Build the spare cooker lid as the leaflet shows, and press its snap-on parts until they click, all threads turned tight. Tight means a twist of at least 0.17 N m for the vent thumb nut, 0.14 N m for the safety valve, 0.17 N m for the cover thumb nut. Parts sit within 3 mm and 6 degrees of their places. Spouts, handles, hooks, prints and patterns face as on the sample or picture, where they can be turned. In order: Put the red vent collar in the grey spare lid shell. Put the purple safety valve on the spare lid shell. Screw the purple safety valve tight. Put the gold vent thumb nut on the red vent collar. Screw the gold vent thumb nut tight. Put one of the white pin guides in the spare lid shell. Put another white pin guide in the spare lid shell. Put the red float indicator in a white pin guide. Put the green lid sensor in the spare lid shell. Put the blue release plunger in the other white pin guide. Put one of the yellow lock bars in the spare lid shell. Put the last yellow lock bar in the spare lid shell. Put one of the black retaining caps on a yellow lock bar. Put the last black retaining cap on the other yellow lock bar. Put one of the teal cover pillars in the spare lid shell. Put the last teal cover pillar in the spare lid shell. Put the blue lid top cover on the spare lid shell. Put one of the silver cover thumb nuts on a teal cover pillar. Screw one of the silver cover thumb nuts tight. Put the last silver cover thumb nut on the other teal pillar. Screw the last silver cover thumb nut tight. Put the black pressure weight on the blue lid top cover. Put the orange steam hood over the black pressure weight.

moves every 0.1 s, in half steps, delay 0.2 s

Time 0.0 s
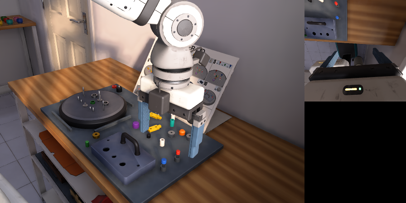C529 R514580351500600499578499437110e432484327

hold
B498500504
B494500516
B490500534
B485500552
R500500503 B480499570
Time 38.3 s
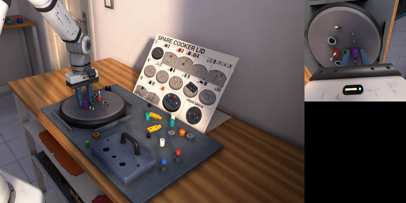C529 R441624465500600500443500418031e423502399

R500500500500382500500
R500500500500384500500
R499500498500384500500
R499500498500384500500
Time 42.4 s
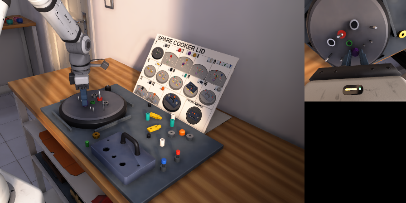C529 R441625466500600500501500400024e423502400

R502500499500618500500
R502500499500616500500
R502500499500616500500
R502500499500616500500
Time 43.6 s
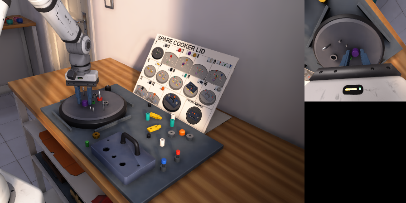C529 R441625465500600500401500489031e423502400

R500498500500384500500
R500498500500384500500
R500500500500384500500
R500500500500384500500
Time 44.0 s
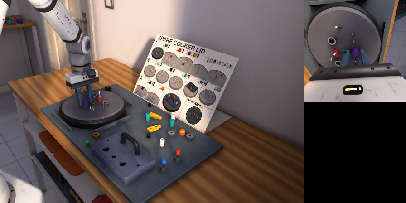C529 R441625465500600500443500418031e423502400

R500500500501384502500
R500500500501382502500
R500500500500382500500
R500500500502384499500
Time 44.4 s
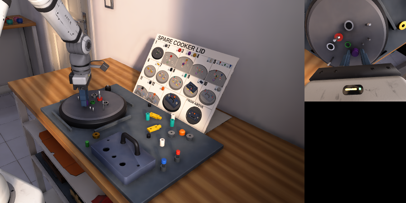C529 R441625465500600500527500404031e423502400

R500498500502384499500
R499498498500384500500
R500500500500384500500
R500500500502384499500
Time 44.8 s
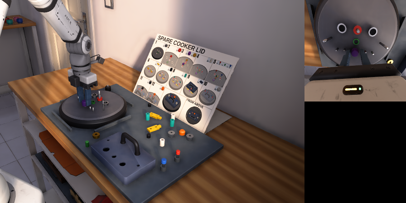C529 R441625465500600500591500459031e423502400

R500500500502384499500
R499500498500384500500
R500500500500384500500
R500500500502384499500
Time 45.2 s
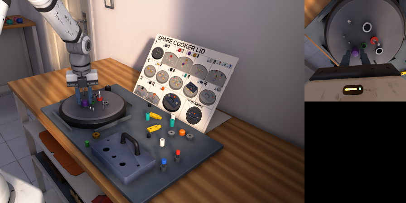C529 R441625465500600500590500544031e423502400

R500498500502382499500
R500498500500382500500
R500500500500384500500
R500500500502384499500
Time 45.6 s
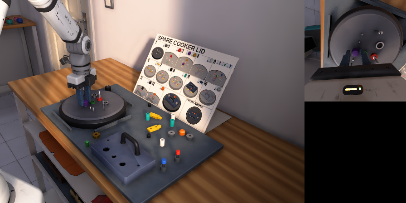C529 R441625466500600500523500597031e423502400

R500500500502392499469
R500500500500432500500
R500500500500476500500
hold
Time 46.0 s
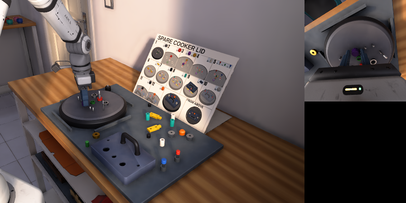C529 R441625466500600500453500588031e423502400

hold
hold
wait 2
R500498497500548500500
R500498497500598500500
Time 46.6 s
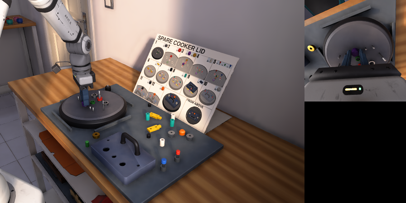C529 R441625466500600500452500588024e423502400

R499498498500616500500
R499498498500616500500
R499498498498616501500
R500498500498616501500
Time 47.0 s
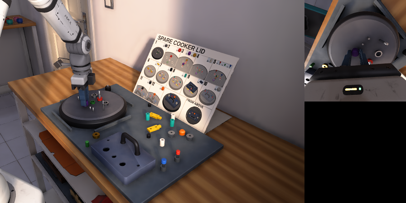C529 R441625466500600500528500596024e423502400

R500498500498616501500
R500498500498618501500
R500498500498618501500
R500498500498616501500
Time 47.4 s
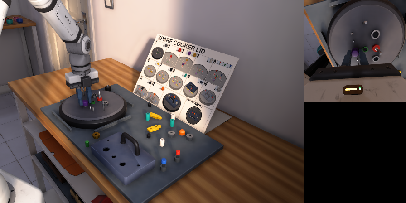C529 R441625466500600500592500539024e423502400

R500498500500616503500
R500498500501616502500
R500498500500618500500
R502498499500618503500
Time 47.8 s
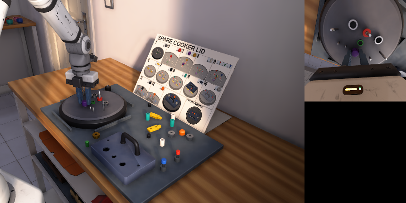C529 R441625466501600500589499455024e423502400

R502498499501616502500
R502498499500616500500
R502498499500616500500
R502498499500616500500
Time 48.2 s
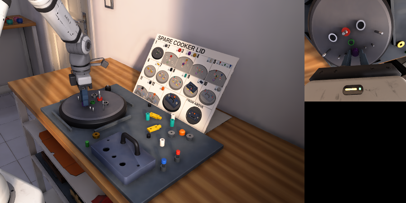C529 R441625466500600500522500402024e423502400

R502498499500616500500
R502498499500618500500
R502498499500618500500
R500500500500610500500
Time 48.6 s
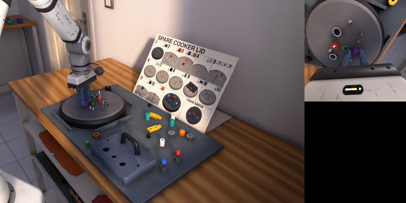C529 R441625466500600500440500420024e423502400

R500500500500572500500
hold
hold
R500500500500502500500
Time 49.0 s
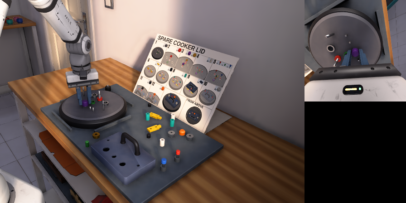C529 R441625465500600500408500461024e423502400

R500500500500502500510
R500500500500502500509
hold
hold
hold
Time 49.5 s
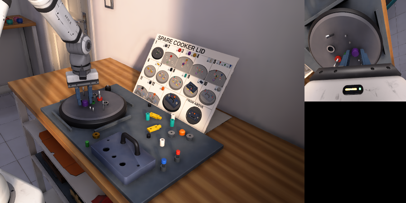C529 R441625465500600500408500462032e423502400

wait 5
R499486498
R500474497500496500506
R508472481500470500500
R517476462500444500500
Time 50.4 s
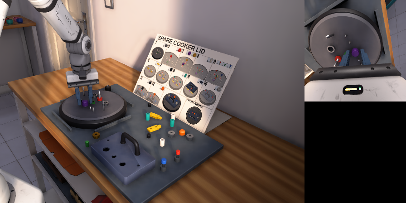C529 R441623465500600500408500462032e423501398

R521488454500426500500
R521496454502414499500
R520502457500410500500
R519504458500410500500
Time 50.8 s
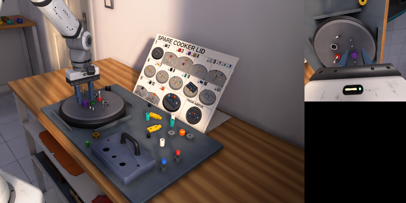C529 R445619458500600500433500425038e424497391

R518504461500410500500
R517506462500412500500
R517506462500412500500
R517508462500410497500
